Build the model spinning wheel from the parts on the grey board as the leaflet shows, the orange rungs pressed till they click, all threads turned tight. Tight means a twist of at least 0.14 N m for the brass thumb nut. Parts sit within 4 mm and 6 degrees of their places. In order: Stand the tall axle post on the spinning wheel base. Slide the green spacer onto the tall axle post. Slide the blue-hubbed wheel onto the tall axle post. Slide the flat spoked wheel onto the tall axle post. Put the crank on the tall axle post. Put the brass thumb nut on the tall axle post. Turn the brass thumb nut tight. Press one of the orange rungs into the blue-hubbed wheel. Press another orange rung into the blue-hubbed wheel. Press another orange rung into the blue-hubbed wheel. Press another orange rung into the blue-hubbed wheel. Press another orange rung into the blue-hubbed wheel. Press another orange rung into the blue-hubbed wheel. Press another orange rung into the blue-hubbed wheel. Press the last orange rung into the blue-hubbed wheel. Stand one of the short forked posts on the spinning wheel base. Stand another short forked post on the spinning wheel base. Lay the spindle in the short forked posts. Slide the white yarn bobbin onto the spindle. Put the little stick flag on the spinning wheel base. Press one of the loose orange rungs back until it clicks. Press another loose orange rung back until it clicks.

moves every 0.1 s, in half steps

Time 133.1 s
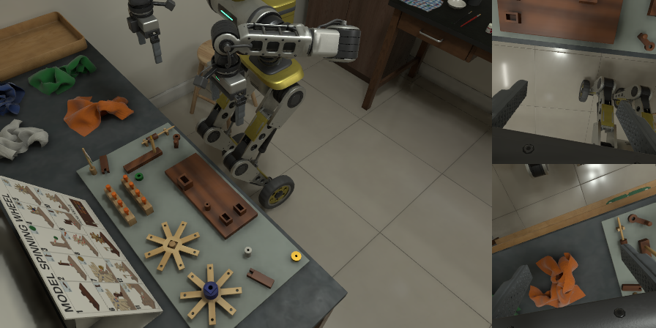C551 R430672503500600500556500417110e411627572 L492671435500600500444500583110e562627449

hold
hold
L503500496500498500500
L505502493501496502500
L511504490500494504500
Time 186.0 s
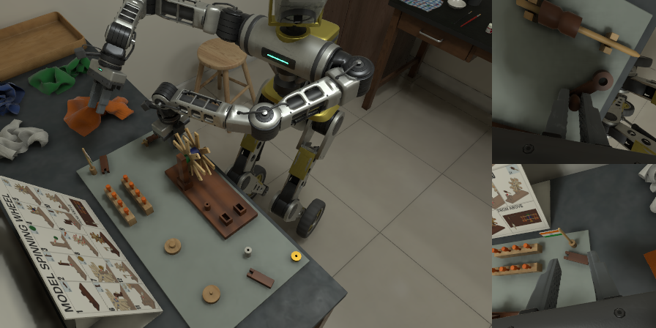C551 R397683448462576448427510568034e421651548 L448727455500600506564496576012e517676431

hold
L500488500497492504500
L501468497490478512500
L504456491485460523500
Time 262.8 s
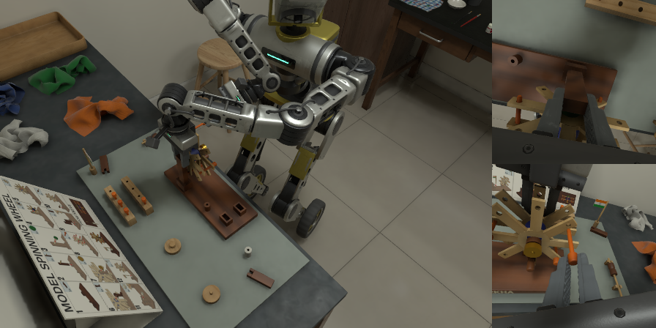C551 R475688442417541461444449565011e477610478 L461699414498600498434500575025e533656409

R490498489496504502500
R487500488
R487500488
R480500483
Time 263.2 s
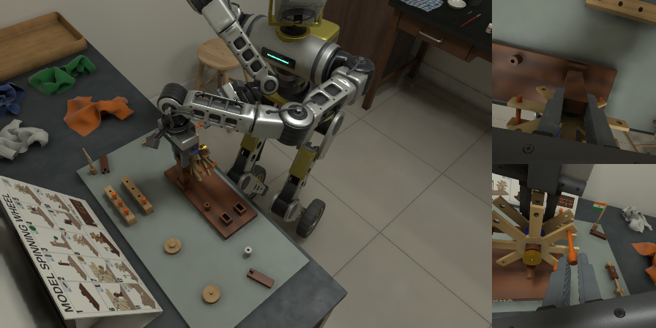C551 R473688440416539462446450567011e477611478 L461699414498600498434500575025e533656409

R475500477
R476500479
R481500485
R483500488e497498504
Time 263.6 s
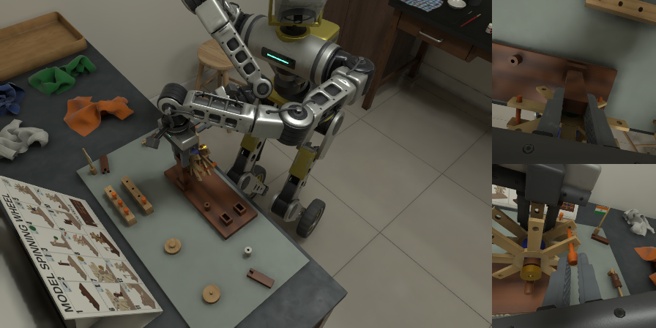C551 R468688436416540462446450567011e474611479 L461699414498600498434500575025e533656409

R483502488
R481502485 L503506505
R477500480 L505506506
R478498482
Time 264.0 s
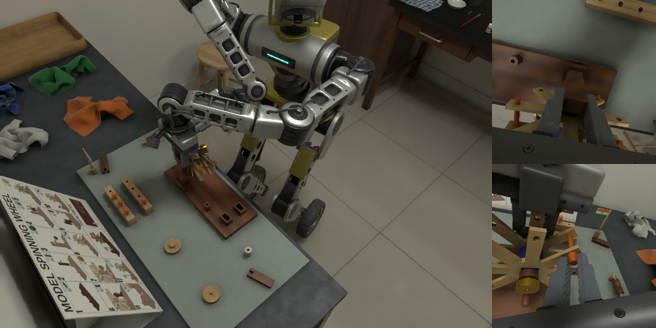C551 R465688433416540462446449567011e472611479 L461699414498600498434500575025e533657409

R482500482 L507506510
R493502490 L505504511
R505502502 L504504509
R512502505 L504504507
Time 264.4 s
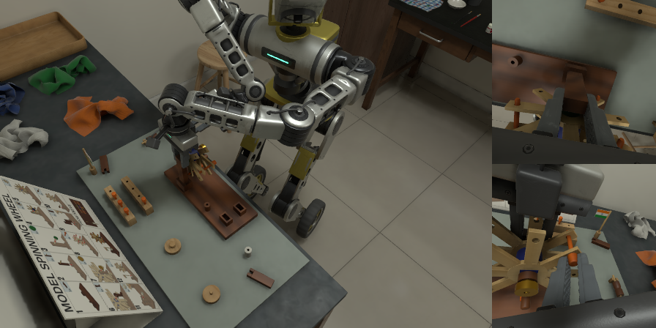C551 R464688433416540462446449567011e472611480 L461699413497600498434500575025e533657409

R510502506
R507500505
hold
hold
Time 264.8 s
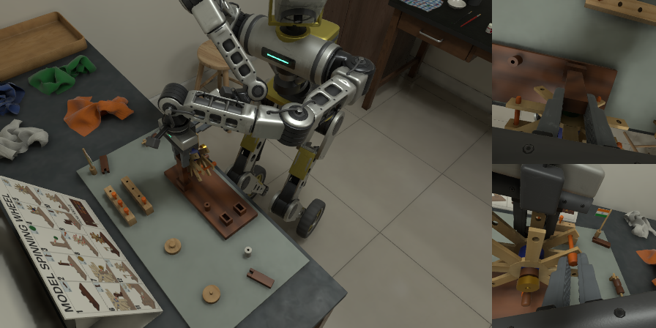C551 R465688433416539462446450567011e472611479 L461699414498600498435500576025e533657409

R501500502500500500513
hold
hold
hold
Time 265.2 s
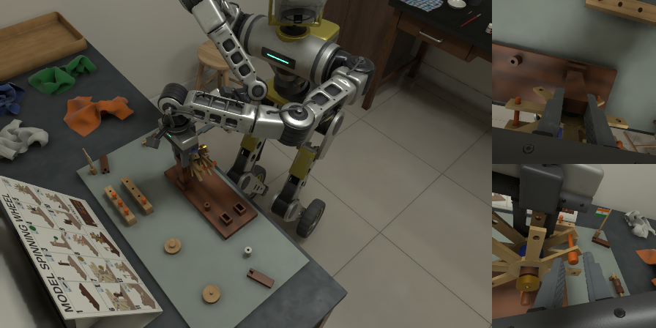C551 R465688434416539462446450567024e472611479 L461699414498600498435500576025e533657409

R505498502499500498500
R520488513488504490500
R531478527476510479500
R518472536458518461500
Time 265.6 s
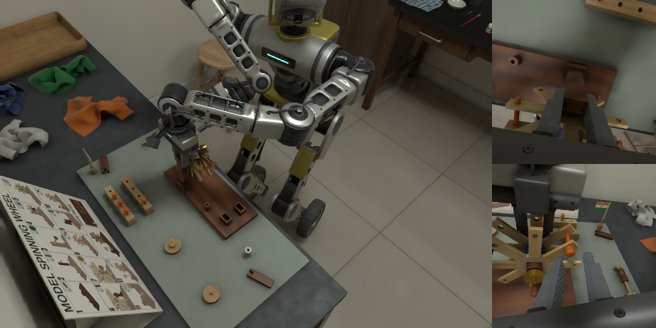C551 R470685437419544460444465575024e471609482 L461699414498600498435500576025e533657409

R497472539445526447500e436476568
R478474540439532441500e418482586
R469476536441536440500e409498595
R462480530445538438500e404514599
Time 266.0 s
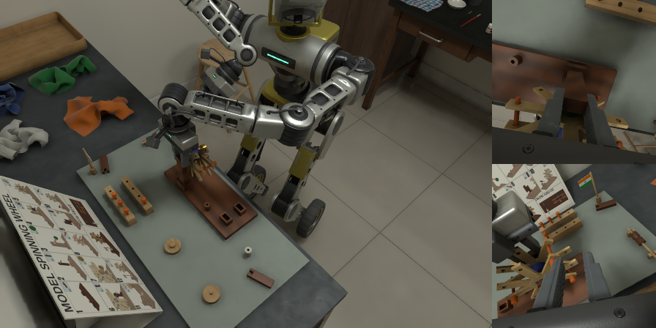C551 R466680445430557456458517589024e455606499 L461699414498600498435500576025e533657409

R458482523446540437500e407528605
R454486516450544436500e413542604
R453490510457544437500e426554598
R462494504470534450500
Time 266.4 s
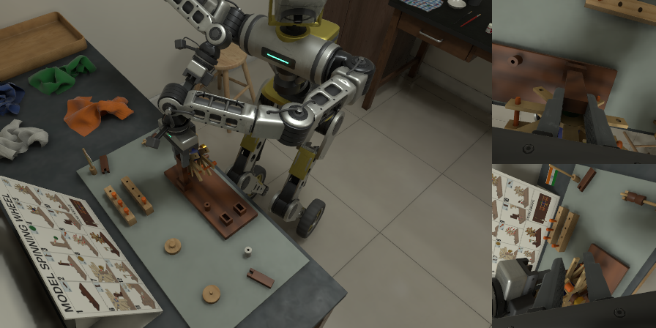C551 R455677449448571452510561579024e436615521 L461699414498600498435500576025e533657409

R475498499483524466500
R480500496487520473500
R479500495487518475500
R481500494487516475500e465558515
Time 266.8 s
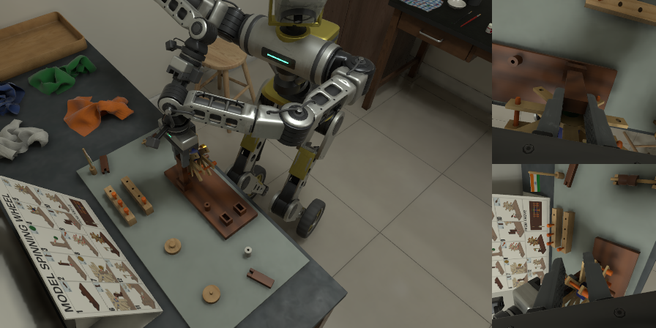C551 R451677448457576451534564569024e430622529 L461699414498600498435500576025e533657409

R482502491488518472500e450596498
R475506486489520470500e452614488
R473508482491522469500e461616484
R475508481491520469500e473618478
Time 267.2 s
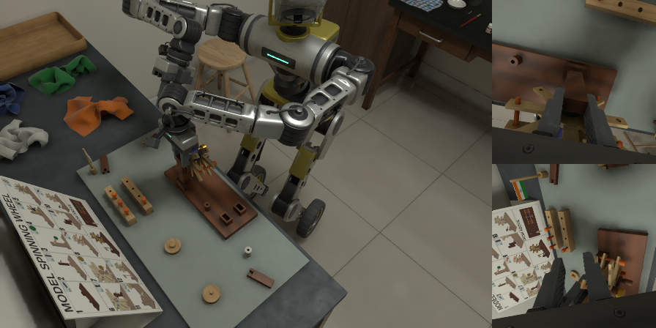C551 R446678445467581452558558557024e420644527 L461699414498600498435500576025e533657409

R470510477491520464500e485610479
R459522454495518455500e492582484
R451534428499514449500
R455544411504500453500
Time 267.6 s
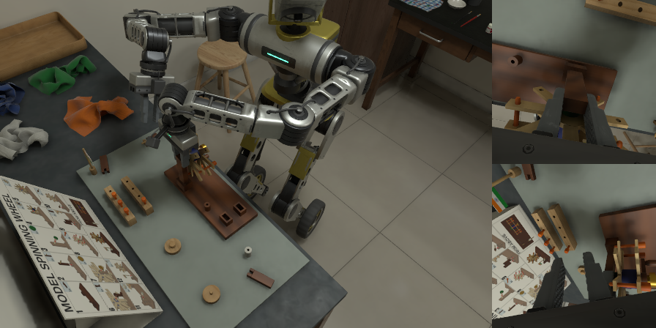C551 R437683433490588453580535548024e418662523 L461699414498600498435500576025e533656409

R462548403504488462500
R471552398504484469500
R478556397504484473500
R487558399504484473500
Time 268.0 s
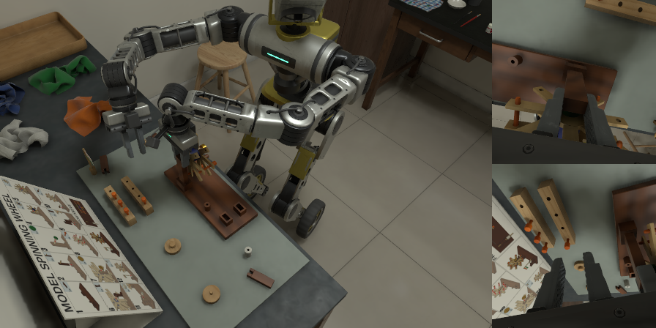C551 R431693415513589457581516557024e422668507 L461699414498600498435500576025e533656409

R495560406504486476500
R507558425502488481500
R514558444502490486500
R518552460
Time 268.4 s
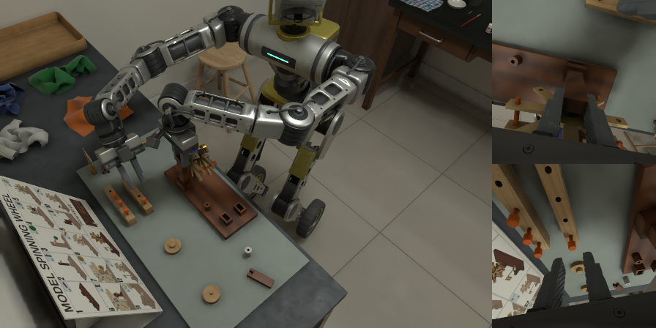C551 R432708398533586462576500565024e431671489 L461699414498600498435500576025e533656409

R519548470
R515538481498500501500
R512528487
R507518492
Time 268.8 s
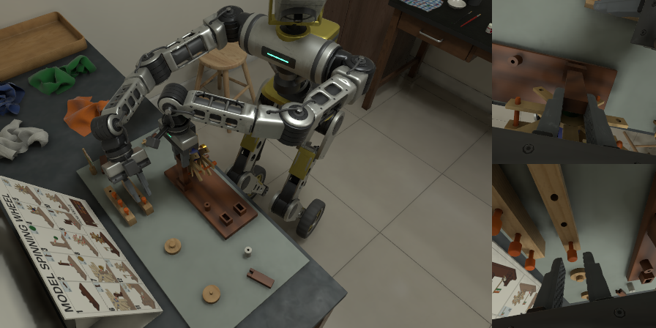C551 R435715394532586461576501565024e434675485 L461699414498600498435500576025e533656409

R504512494
R503504496
R502500499
hold
hold
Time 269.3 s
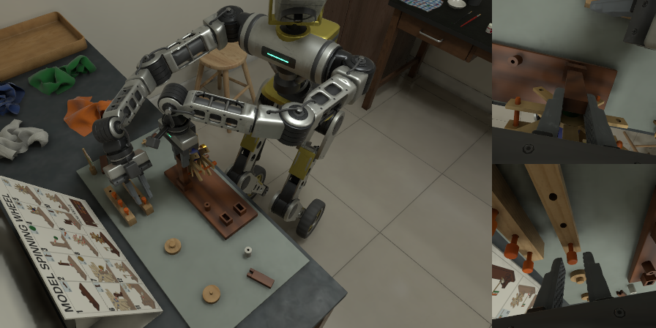C551 R435716394532586461576501565024e435675485 L461699414498600498435500576025e533656409

R498500501502500499500
R496500502
hold
hold
R498500501500500500476
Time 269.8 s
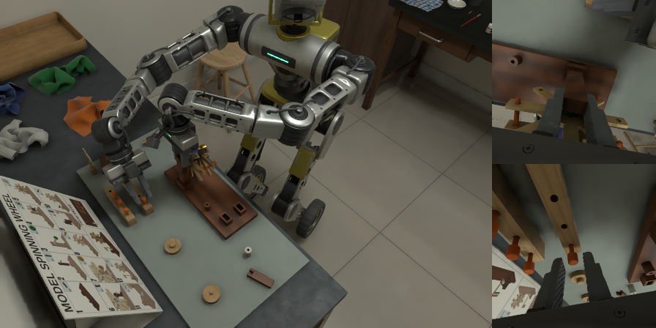C551 R435716394533586462576500565024e435675484 L461699414498600498435500576025e533656409

hold
R500500500
hold
R500496500
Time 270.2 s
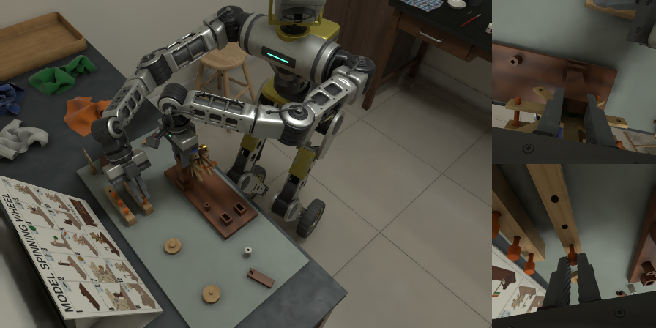C551 R435716394533586462576500565010e435675484 L461699414498600498435500576025e533656409

R500478500
R500456500
R500444500501498502500
R499444507497492504500
